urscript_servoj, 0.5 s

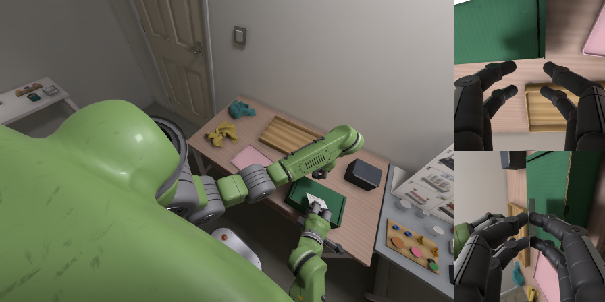R joints -32 -44 16 134 129 62 18, 421 -121 157, 88 1 -47, -47 -8 -88, 0, tips 18 -7 146, 18 6 146, -18 7 146, -18 -7 146. L joints -26 18 47 45 128 132 69, 576 -32 141, 12 0 -99, -3 100 0, 33, tips 18 25 147, 18 -25 147, -18 -24 147, -18 24 146. Torso joints 728. Base. Camera 86 46 763, 42 37 -83, 66 -75 0
servoj([-0.5565, -0.7749, 0.2857, 2.3311, 2.2441, 1.0792, 0.3115]) # right
rq_move(255) # right
set_thumb([0.018, -0.007, 0.146]) # right
set_index([0.018, 0.006, 0.146]) # right
set_middle([-0.018, 0.007, 0.146]) # right
set_ring([-0.018, -0.007, 0.146]) # right
servoj([-0.4597, 0.3125, 0.8289, 0.7912, 2.2404, 2.3023, 1.2025]) # left
rq_move(188) # left
set_thumb([0.018, 0.025, 0.147]) # left
set_index([0.018, -0.025, 0.147]) # left
set_middle([-0.018, -0.024, 0.147]) # left
set_ring([-0.018, 0.024, 0.146]) # left
set_torso([0.728])
set_base([0.000, 0.000, 0.0000])

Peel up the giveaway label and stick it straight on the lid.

servoj([-0.5495, -0.5820, 0.3192, 2.1518, 2.0970, 1.2091, 0.3283]) # right
set_thumb([0.018, -0.006, 0.146]) # right
set_index([0.018, 0.002, 0.144]) # right
set_middle([-0.018, 0.003, 0.144]) # right
set_ring([-0.018, -0.003, 0.144]) # right
servoj([-0.5216, 0.4305, 0.7217, 0.7380, 2.2493, 2.2889, 1.3623]) # left
set_thumb([0.018, 0.024, 0.147]) # left
set_base([0.000, 0.000, 0.0002])
